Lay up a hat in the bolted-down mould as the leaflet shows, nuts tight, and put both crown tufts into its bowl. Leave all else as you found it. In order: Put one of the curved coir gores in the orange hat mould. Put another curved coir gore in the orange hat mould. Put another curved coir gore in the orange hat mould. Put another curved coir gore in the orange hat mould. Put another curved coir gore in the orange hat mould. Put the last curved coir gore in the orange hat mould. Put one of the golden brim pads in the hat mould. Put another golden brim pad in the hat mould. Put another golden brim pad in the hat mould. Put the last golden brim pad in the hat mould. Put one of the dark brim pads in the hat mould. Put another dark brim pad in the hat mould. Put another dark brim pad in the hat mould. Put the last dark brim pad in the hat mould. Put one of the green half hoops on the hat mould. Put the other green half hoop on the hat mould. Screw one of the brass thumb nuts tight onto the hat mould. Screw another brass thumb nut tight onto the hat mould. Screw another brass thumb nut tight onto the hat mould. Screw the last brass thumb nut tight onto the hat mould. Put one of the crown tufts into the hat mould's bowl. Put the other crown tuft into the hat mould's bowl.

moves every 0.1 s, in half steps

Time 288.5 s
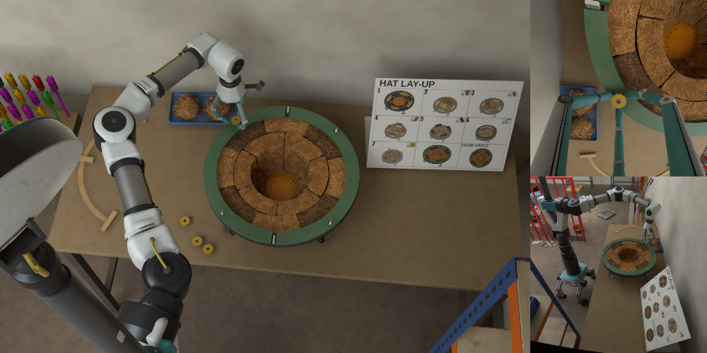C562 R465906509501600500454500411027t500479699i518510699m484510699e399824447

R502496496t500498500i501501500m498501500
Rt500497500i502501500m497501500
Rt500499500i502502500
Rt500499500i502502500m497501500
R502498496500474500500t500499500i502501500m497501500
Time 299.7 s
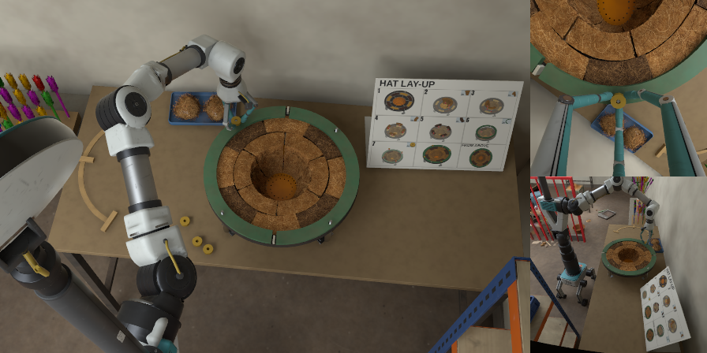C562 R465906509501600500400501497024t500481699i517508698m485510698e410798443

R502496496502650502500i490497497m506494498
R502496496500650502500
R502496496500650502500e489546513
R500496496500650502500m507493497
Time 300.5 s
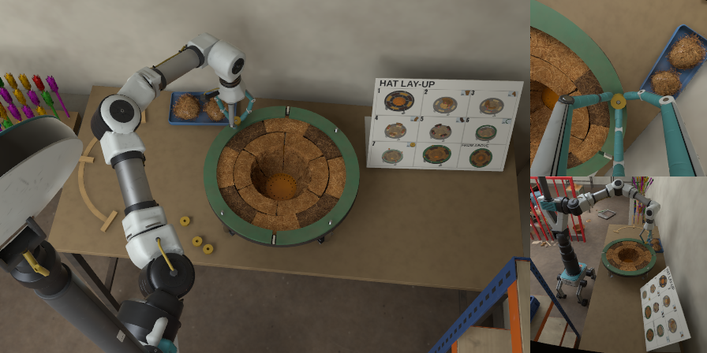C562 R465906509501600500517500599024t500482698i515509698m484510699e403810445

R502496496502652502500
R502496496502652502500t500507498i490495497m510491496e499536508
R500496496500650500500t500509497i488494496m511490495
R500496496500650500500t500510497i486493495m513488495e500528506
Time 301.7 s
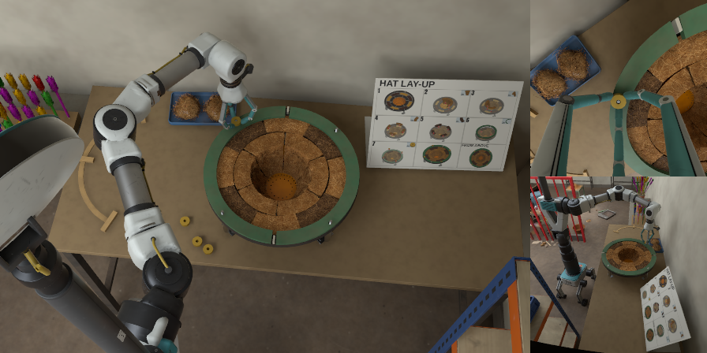C562 R466906509500600500531500405023t500482698i516508698m485509698e399822446

R498496496502650502500
R498496496500644500500t500508498i488496497m509491496e508516505
R498496496500604500500t500503499i496499499m503497499
R498496496500558500500t500499500i501500500m500501500
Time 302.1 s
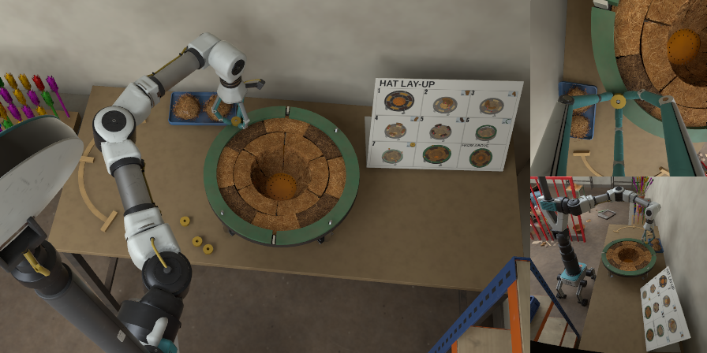C562 R465906509501600500458500409025t500481699i517508699m484510698e399824447

Ri501501500m499501500
Rt500499500i501502500m498501500
Rt500498500i501502500m497501500
Ri501502500
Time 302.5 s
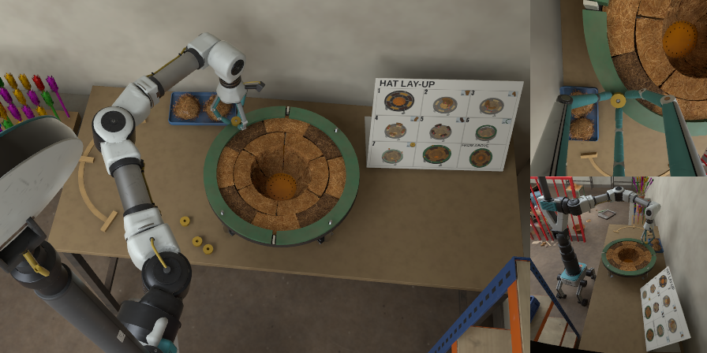C562 R465906509501600500453501412030t500478699i519510699m482511698e399824446

hold
Ri501501500m499501500
R502496498500474500500t500499500i502502500m498501500
R502496498500430500500t500498501m498501501
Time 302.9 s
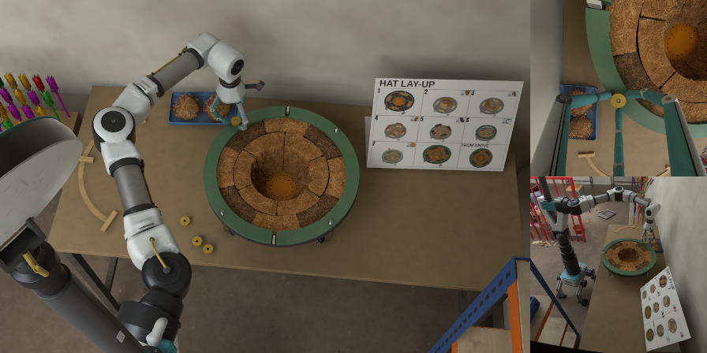C562 R465906509501600500460500408034t500477699i521511699m480512699e399824446

R502496498500388500500m498501501e514494505
R502498496500366500500
R502498496500358500500t500499500m499500500
R502498496500356500500e512490503
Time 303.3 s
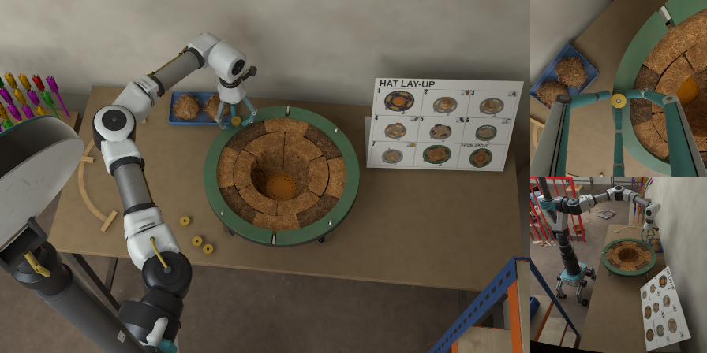C562 R465906509500600500535500406037t500475700i522512699m478513699e399822446

R500498498500356500500
R500496498500356500500
R502496498500356500500e514488503
R502496496500356498500
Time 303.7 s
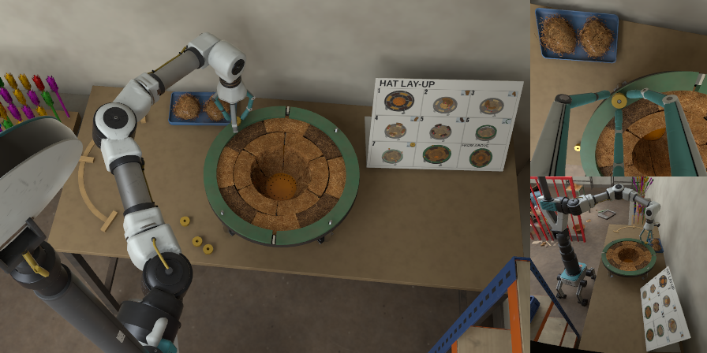C562 R465906509500600500593500464037t500475700i522512699m478513699e400820446

R502498496500356500500e516484503
R502496496500354500500
R502496498500354500500e518482503
R502496498500354498500
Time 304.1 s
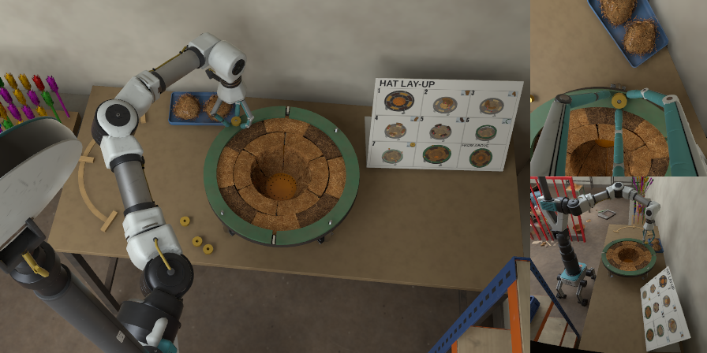C562 R465906509500600501588500547037t500475700i522512699m478513699e401816446

R500498498500356498500
R500498496498356500500e518486503
R502498496498356500500
R502496498500356500500e524476502
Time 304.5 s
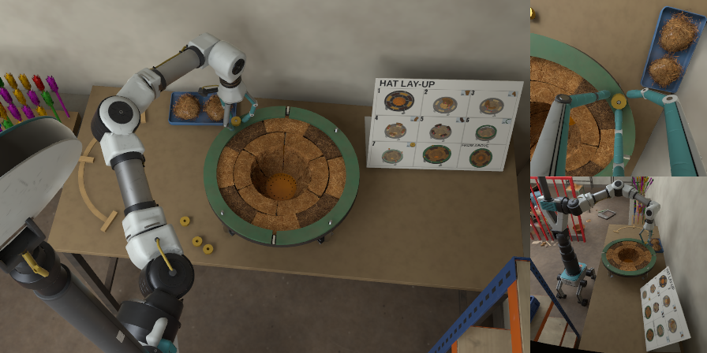C562 R465906509500600500523500597037t500475700i522512699m478513699e403812446

R502496498500356500500
R500496498500356500500
R502498496500356498500e524480502
R502498496500354498500
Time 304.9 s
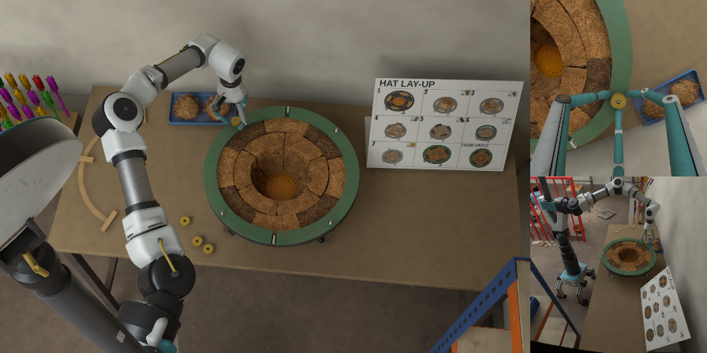C562 R465906509500600500442500581037t500475700i522512699m478513699e405807445

R500496496500354500500
R500496496500356500500e530478502
R502496498500380500500t500506500i496498500m504497500
R502498496500424500500t500511500i491495500m509495500
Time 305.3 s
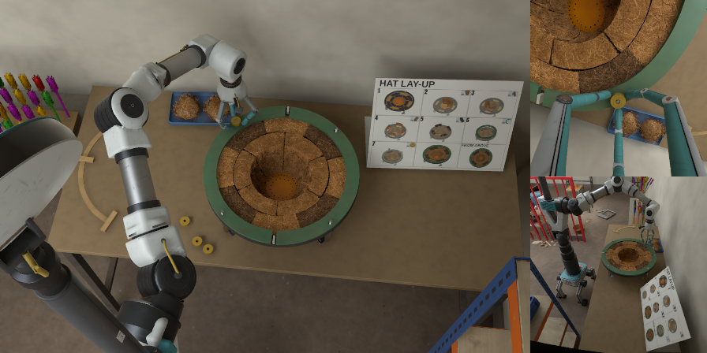C562 R465906509500600500401500517032t500478700i519511699m480511699e408801444

R502498496500464498500t500504499i496498499m505497499
R500498496t500507497i491495497m510494497
Rt500512495i486492494m516491493
Rt500513496i486491495m517492494
Rt500510497i489493496m514494495
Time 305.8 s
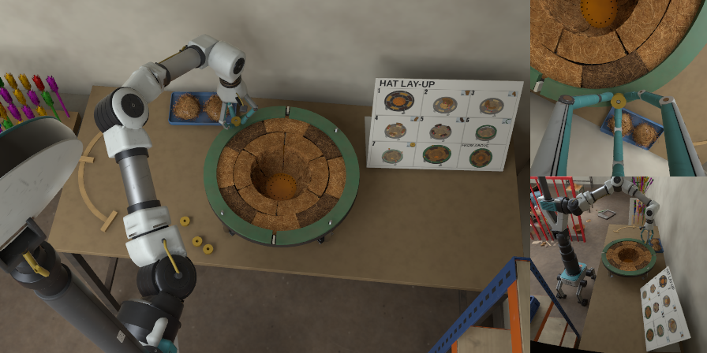C562 R465906509501600500400501507024t500482698i515509698m483508699e409801444

Rt500507499i492494498m511496497
R500496496500508502500t500507498
R500496496500548502500
R500496496500594500500i492495497e499530512
R500496496500630500500t500509497i489494496m512494496
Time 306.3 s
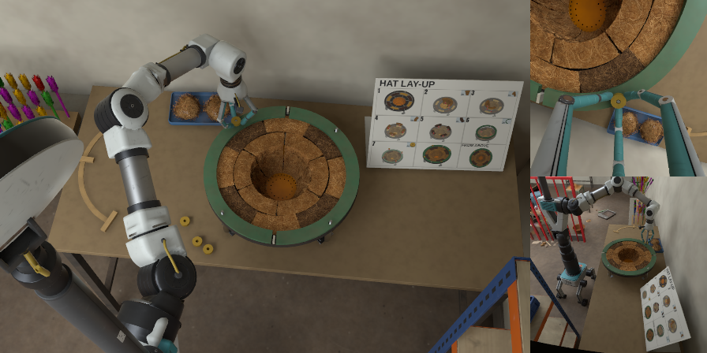C562 R465906509500600500405500530024t500481699i516508699m484509699e408802444

R500496496502644500500t500510497i487493495m513492495
R500496496502648500500t500512496i486493494m515491494e489542511
R500496496502650500500i486492495
R500496496500650502500t500507498i492495497m510495496
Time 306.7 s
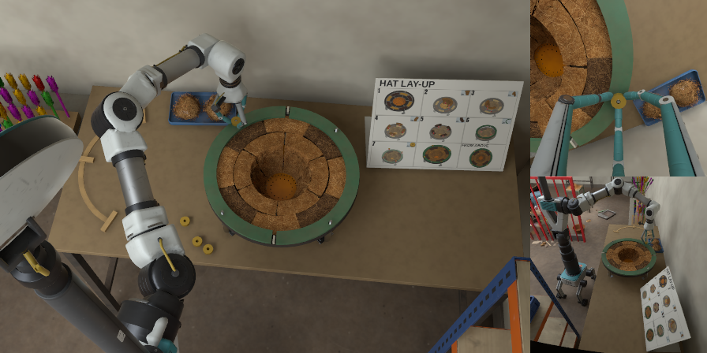C562 R465906509501600500460500592023t500482698i515509698m484509699e404808445

R500496496502650502500t500508498i490494497m512494496e499536510
R500496496502648502500t500507498m511493496
R500496496502648502500i491495497m510493497
R500496496500650502500i490494496m511493496e505536512
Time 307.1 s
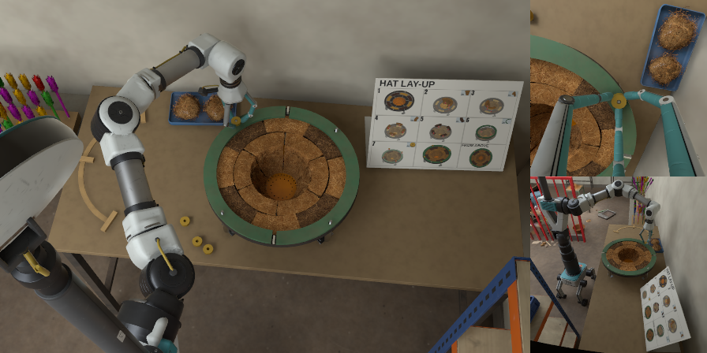C562 R465906509500600501545499589024t500482698i516509699m484510699e402813445

R500496498500642500500t500508498i488493496m513492496
R500496496500600500500t500509497i486492494m515490494
R500496496500554500500t500508498i487493495m512491495
Rt500506499i490494497m509493497
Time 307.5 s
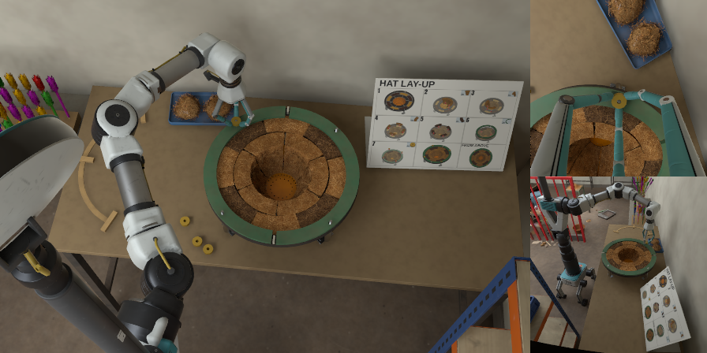C562 R465906509501600500590499544024t500482698i516509698m484510699e401816446

Rt500507498i488493496m511492496
Rt500508498i486492495m513491495
Rt500510497i484491494m515490494
Rt500517494i476487490m523485490
Rt500520493i472484487m527482487
R502496498502522500500t500520493i471484487m527482487
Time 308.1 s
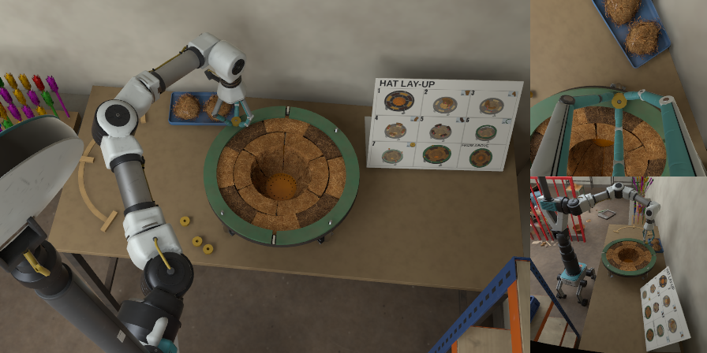C562 R465906509500600500591500541022t500483698i516509698m485509698e401816446

R502496498502562500500t500512496i479488492m519487492e511514507
R502496498500598500500i480489492m518488492
R502496498500618500500t500514495i478489491m520487491e509522507
R502496498500616500500t500517494i474488489m521484490
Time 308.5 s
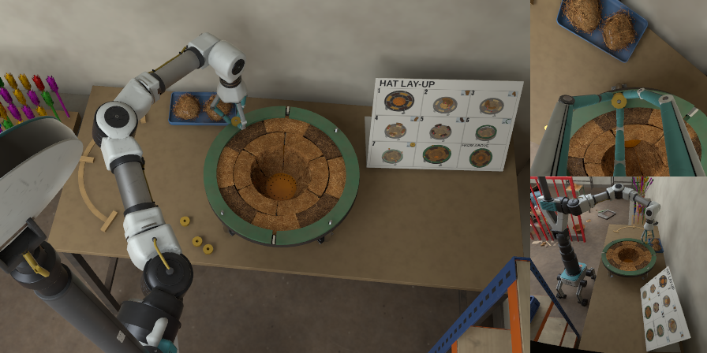C562 R465906509501600500599499488022t500483698i517505698m487512698e400818446

R502496498502600500500t500520493i470490487m522479488
R504496496502584500500t500516495i472496490m518477490
R504494496500576500500t500518494i469498489m519473488e511510507
R504494496500572500500t500520493i467499488m519470487
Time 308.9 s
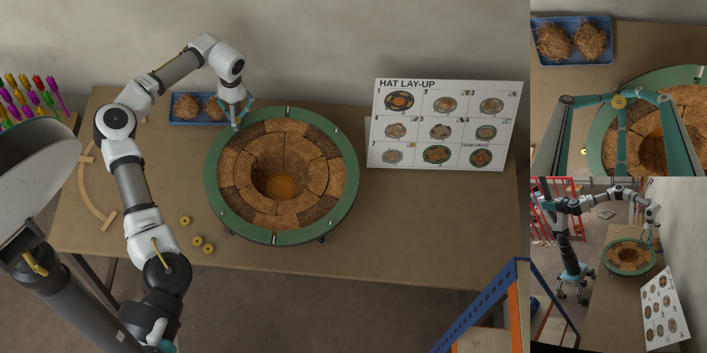C562 R465906509501600500581500441021t500483698i517501697m489514698e400821446

R504494496500572500500i466500488m518469487
R504494496502572500500i466502488m517468487
R504494496502572500500i466504489m517466487
R503494494500560500500i467505489m516465487
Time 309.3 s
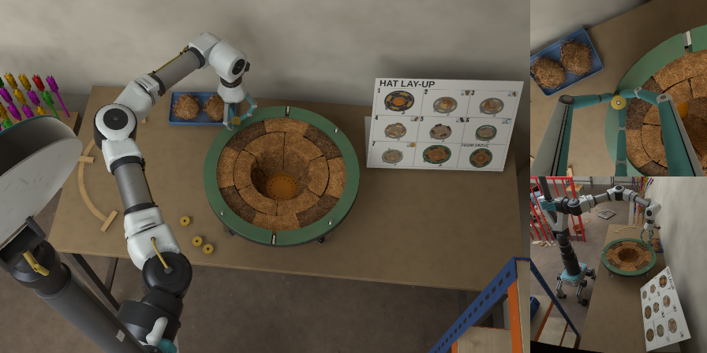C562 R466906509501600500551500414021t500483698i516500697m489515698e400822447

R502494494500538500500t501520493i467507489m516463486
Rt501520493i467508489
Rt501520493i466509489
hold
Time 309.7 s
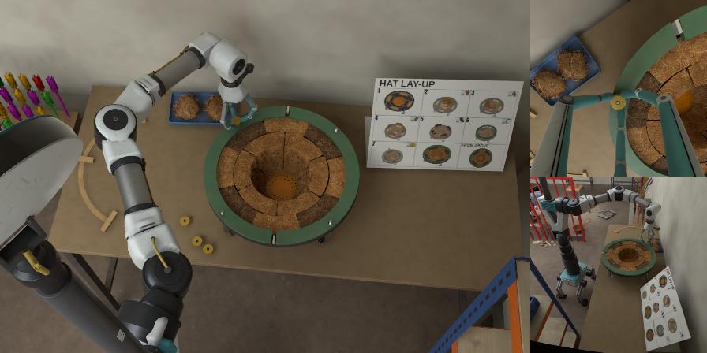C562 R466906509501600500541500409021t500483698i514503697m485512698e400823447

hold
R500494494500518500500
R502496494500532500500e515506507
R502496494500544502500
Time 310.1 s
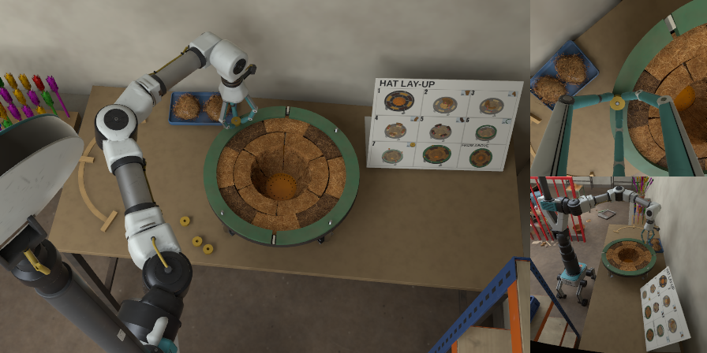C562 R467906509501600500531500405021t500483698i513505697m483511699e400823447

R502496494502548502500
R502496494502550500500
R502494494500548500500
R502494494500534500500
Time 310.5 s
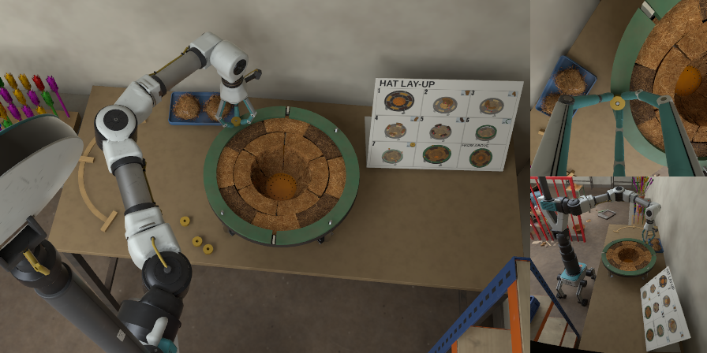C562 R467906509500600500505500400021t500483698i513504697m483512699e400823447

hold
Ri469506490
hold
hold
R502496494500516500500
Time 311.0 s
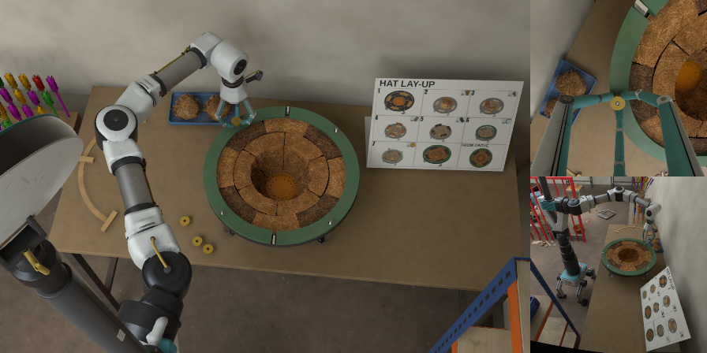C562 R467906509500600500501500400021t500483698i513504697m484512699e400824447

R502496494500530500500
R501496492500540500500e508508503
R501496492500542500500e508506503
R496496494500530500500i474509491
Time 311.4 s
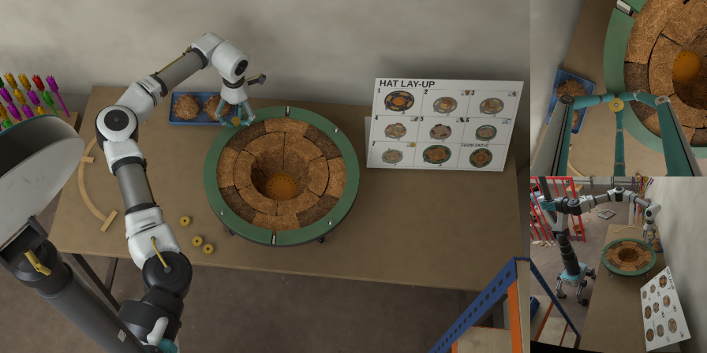C562 R468906508500600500482500402019t500484697i510502697m482513699e400824447

hold
R494496500502506500500i488493494
Ri499478496m523470485
Ri502482498m522468484
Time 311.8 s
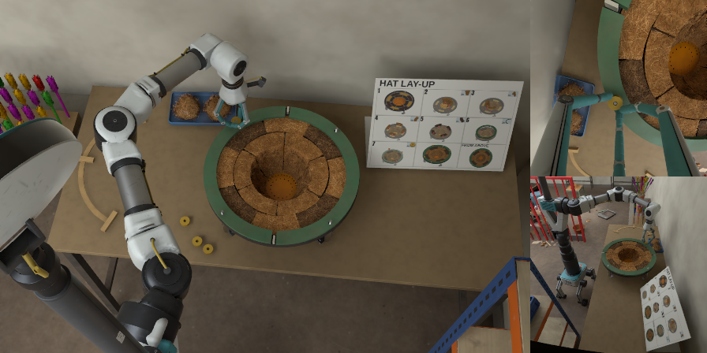C562 R467906508501600500475500403024t500480698i490514691m485511699e399824447

hold
Rt500512497i500494500m513487494
Rt500501500i500502501m500501500
Rt500500499i501502501m499501500
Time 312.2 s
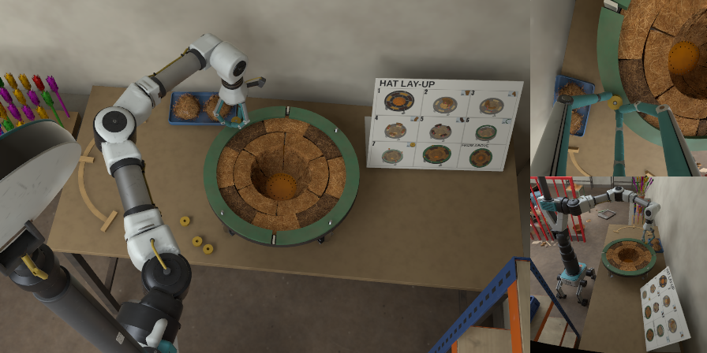C562 R467905508501600500475500403025t500479699i491514690m484512699e400824447

Rt500499500m498500500
Rt500498500i503501501m498499500
Rt500497500m498500499
Rt500497500i504501501m497500500
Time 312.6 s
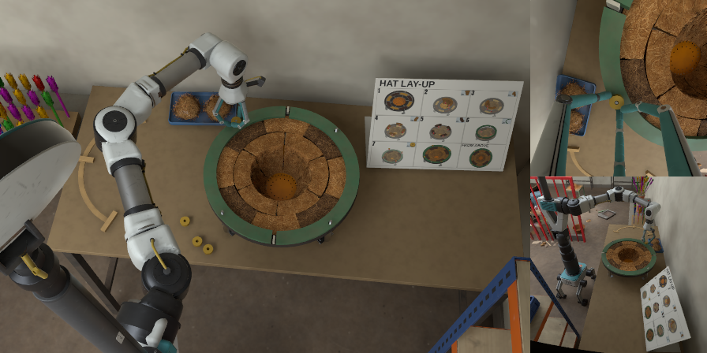C562 R466905508501600500475501403029t500477699i492516691m482513699e400824447

Rt500499500i504501501m497500500
Rt500502500i505501501m499500500
Rt500502500
R502498498500476500500m501500500
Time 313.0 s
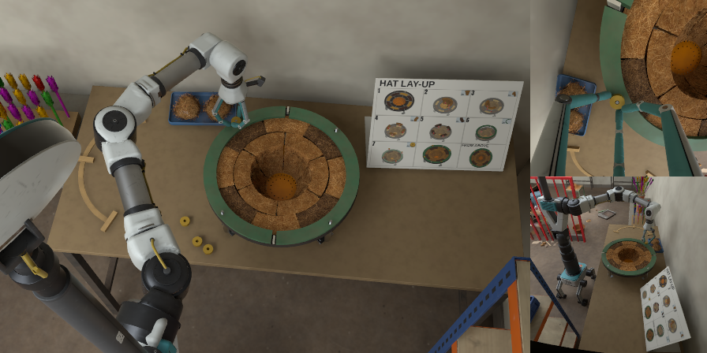C562 R466906509500600500475501403030t500477698i494517690m480513699e400824447

R502498498500434500500i504501502
R500498498500396500500i504501502e510496503
R498498498500374500500
R496496498500368500500i499499500e510488501
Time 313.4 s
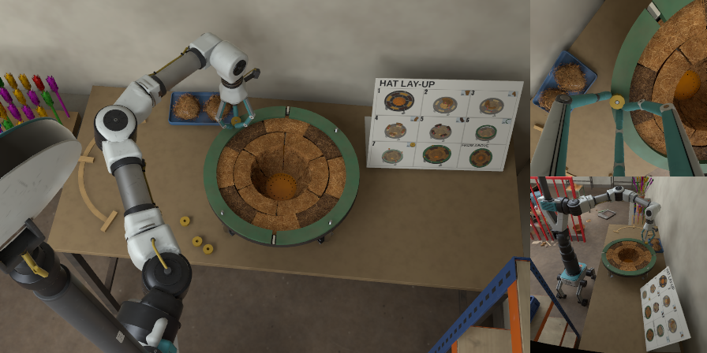C562 R466906509500600500524500403030t500478698i497518692m480513699e400823447

R496496496500366498500i498499500
R496496496500388500500t500503501i516490508m503496501
R498498496500428500500t500508501i517489508m507494500
R500498500500464500500t500503499i511489504m505496498
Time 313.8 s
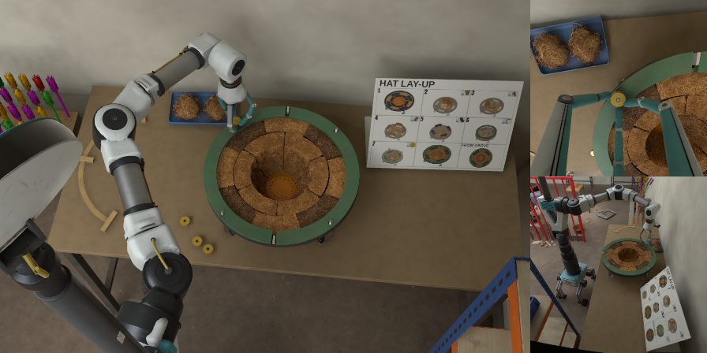C562 R466905508500600500579500438025t500479700i506516698m483510700e400821446

Rt500505497i499487497m507496496
R500500500t500506497i497486497m506496497
Rt500513497i495484497m510494497
Rt500514497i494484497m511494497
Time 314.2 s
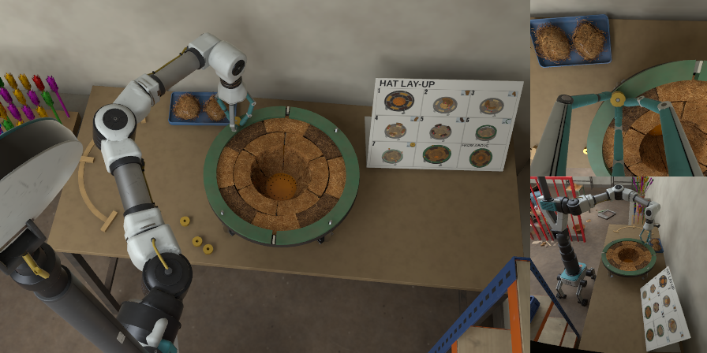C562 R466906508501600500582500443021t500480699i504515698m487508698e400821446

Rt500515496i493483496m512493496
Rt500515496i492481496m513492496
Rt500516495i491480494m514491495
R498498502500504500500t500517495i490479494m515490494
R500498502500522500500t500519494i489479492m517489493e513502507
R500498502500542502500t500520494i488478492m518488493
R500498502502556502500t500521493i487477491m519487492
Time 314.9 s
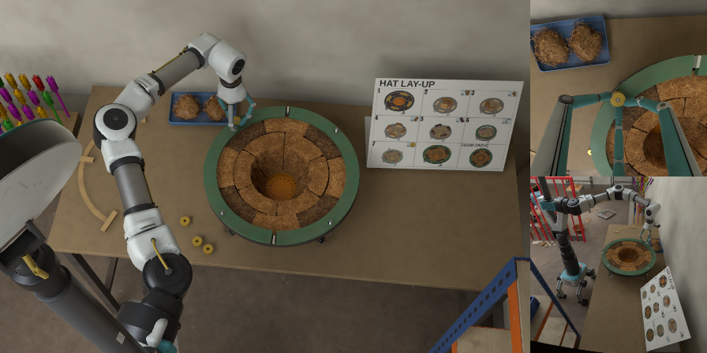C562 R466906508501600500576499435020t500480699i503515698m488508698e400821447

R502498502502562500500t500522493i484477490m519485491
R502498504502564500500i481476489m519483491
R504498504502562500500t500524492i479476487m518481490
R504498506502546500500i476476486m517479490
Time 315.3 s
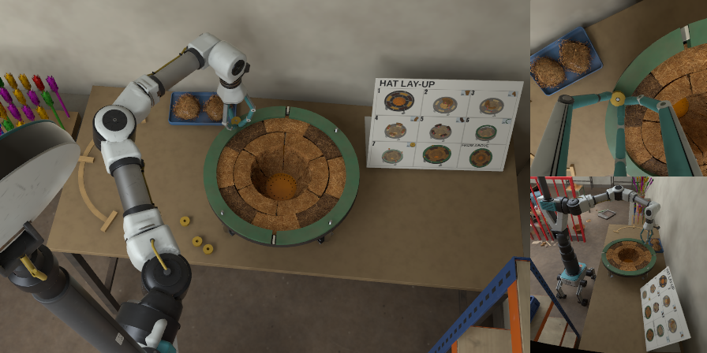C562 R465905508500600500550500413020t500480699i506514699m492511698e400822447

Rt500526491i473475484m516476489
hold
Ri472476484m514473489
hold
Ri472477484m513472489
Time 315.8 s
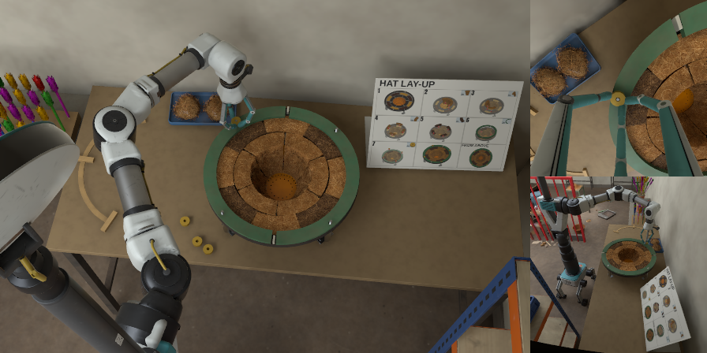C562 R465905508500600500541500409020t500480699i507514699m493511698e400823447

R506498503502512500500
R506498503502526500500i471477484m512470489e510502505
R508498503500538500500
R508498503500544498500t501526491i471478484m511469489
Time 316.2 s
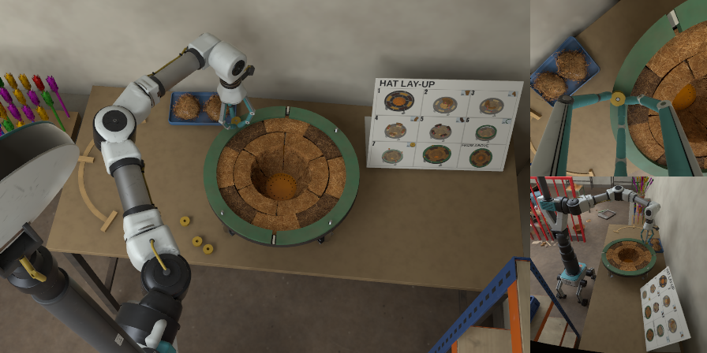C562 R465905508500600500533500406020t500479699i507514699m493511698e400823447

R508498503502540498500
Rt501527491i471479484m509468489
hold
Rt501527491i470480484
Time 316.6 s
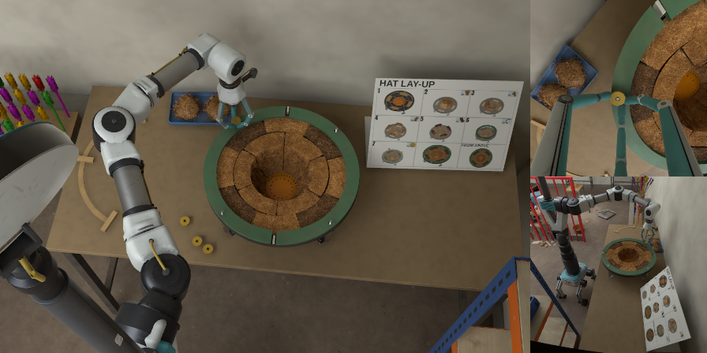C562 R465906508500600500519500402020t500479699i507514699m494511697e400823447

hold
Rt501527491
R508498503500510500500t501527490
R498498502500520500500t501527491i477482487m515466487
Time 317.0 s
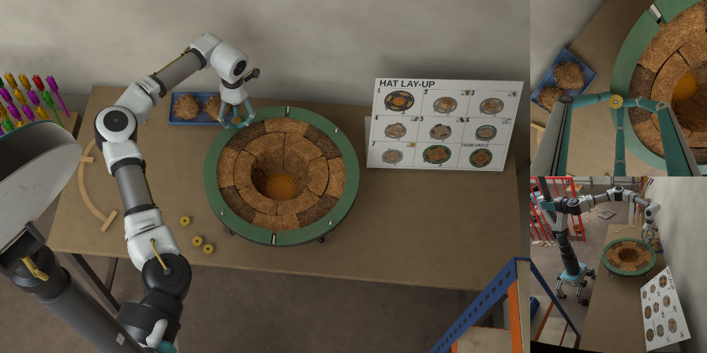C562 R467906508500600500517500402020t500479699i501513697m488511698e400823447

R498498502500532500500t501527491i478482488m516466487
R498498502502540500500t501527491m516466487
R498498502502542500500t501527491i477483487
R498498502502532500500t501527491e506504503
